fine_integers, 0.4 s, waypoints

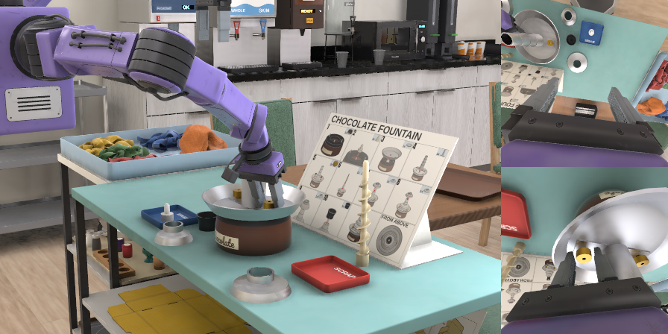R 496 -327 119, 37 18 -91, -44 90 0, 36. L 534 -11 462, 0 0 -100, 0 100 0, 94. Base. Camera -310 -1543 537, 51 83 -23, 85 -53 0
49629,-32675,11921,-6217,26484,1294,3619,53440,-1082,46210,-2,-31411,3,9400,0,0,0

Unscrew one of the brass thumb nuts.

49744,-32694,12005,-5666,26477,1218,1719,53441,-1078,46225,4,-31419,15,9400,-10,0,-4
